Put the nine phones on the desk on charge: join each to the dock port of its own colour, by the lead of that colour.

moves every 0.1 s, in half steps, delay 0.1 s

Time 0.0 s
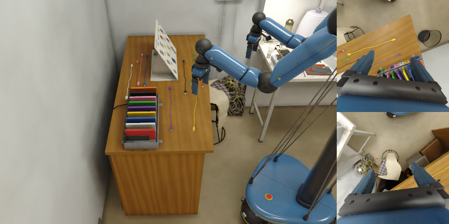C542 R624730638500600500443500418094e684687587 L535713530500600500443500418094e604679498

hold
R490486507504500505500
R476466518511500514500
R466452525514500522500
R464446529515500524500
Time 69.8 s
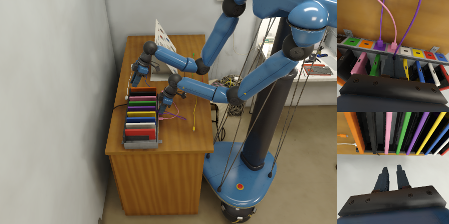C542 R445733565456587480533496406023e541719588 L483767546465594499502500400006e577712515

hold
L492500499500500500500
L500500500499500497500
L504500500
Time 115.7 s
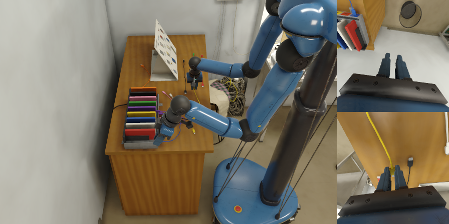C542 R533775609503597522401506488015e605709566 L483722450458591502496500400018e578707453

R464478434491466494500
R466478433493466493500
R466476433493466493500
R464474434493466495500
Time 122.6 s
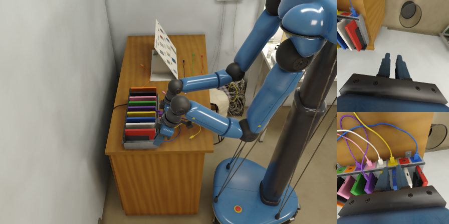C542 R492761522475597498510500400021e582702549 L484721450458591502496500400018e578707453

R565512479505466487500
R565514479506466489500
R567514478504468489500
R567514478504468489500
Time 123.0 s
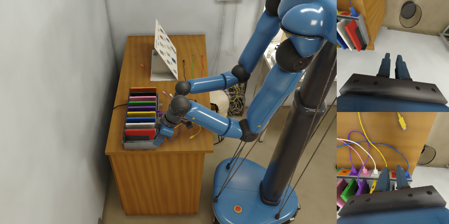C542 R506763518484599496535502406021e590705550 L483722450458591502496500400018e578707453

R567514480504466489500
R566514482502466489500
R564512483502468491500
R554510485500474492500
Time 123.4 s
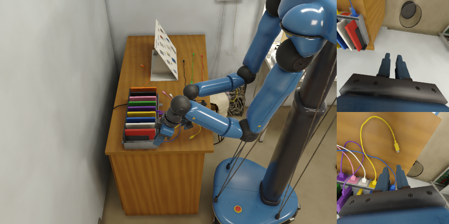C542 R521766513492600496557501418021e597707551 L483722450458591502496500400018e578707453

R529504492499486496500
R506500499500496498500
hold
hold
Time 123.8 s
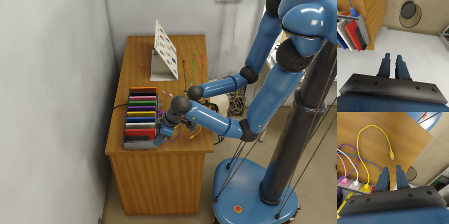C542 R524767513495600495563500422021e599707551 L484721450458591502496500400018e578707453

R500500500
R500502500
R502524500
R502552498500498500500
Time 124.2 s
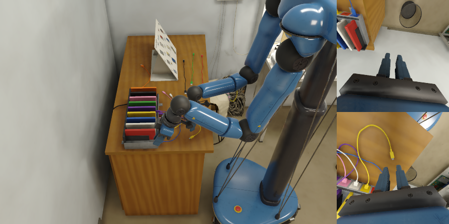C542 R524769512495600495562500422021e599707551 L484722450458591502496500400018e578707453

R500564498
R498562498
R500550498
R502538500
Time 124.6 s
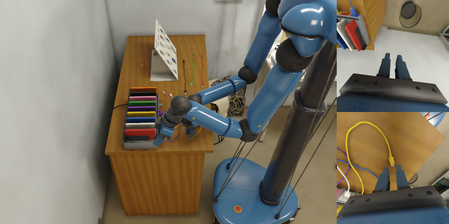C542 R524783512495600495563499422021e597707550 L483722450458591502496500400018e578707453

R502526500
R500518500
R500510500
hold
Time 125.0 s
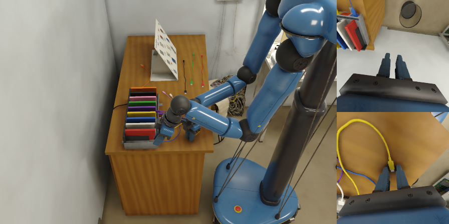C542 R524787512495600495563500422021e596706550 L484722450458591502496500400018e578707453

hold
R500500500502500500479
hold
hold
hold
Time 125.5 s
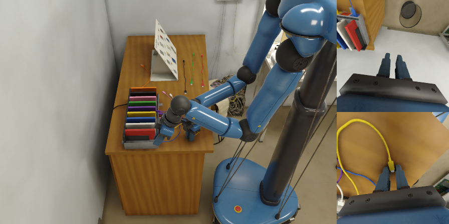C542 R524787512495600496563500422012e596706549 L484722450458591502496500400018e578707453

hold
hold
R500496502
R503488504
R505476503
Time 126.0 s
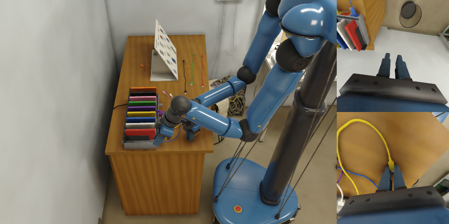C542 R524787512495600496563500422011e596706550 L483722450458591502496500400018e578707453

R507466505
R509468506
R505482505
hold
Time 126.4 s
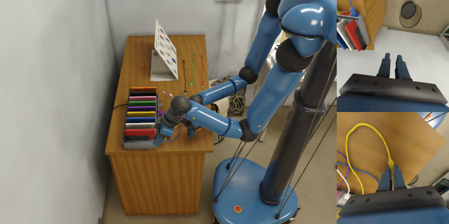C542 R526780513495600496563500422011e599707551 L484722450458591502496500400018e578707453

hold
hold
R496484501491510498500 L506512527507504496500
R490466502482522493500 L511524555515510493500
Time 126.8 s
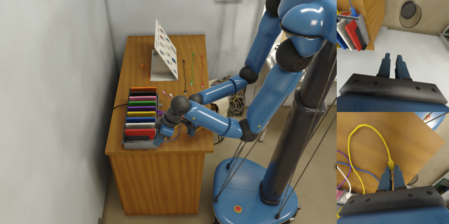C542 R526780513495600495562499422011e599707552 L483722450458591503495501400018e578707453

R487462505478528490500 L514528567519512492500
R483466506478530492500 L514528571519512492500
R477470507479530496500 L516528570518514490500
R473474508479530498500 L518528570520514490500
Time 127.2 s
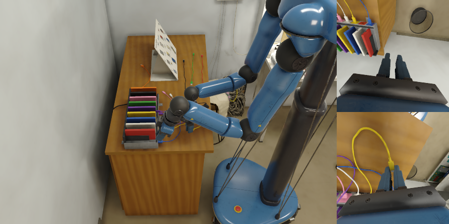C542 R522772514498598480544483412011e598707554 L486728465465592518487515402018e580707454

R470480512479530498500 L518528570521512492500
R468482515480530500500 L518528570519512492500
R469482517478530500500 L519526572521514492500
R467484519478530500500 L521524571521514492500
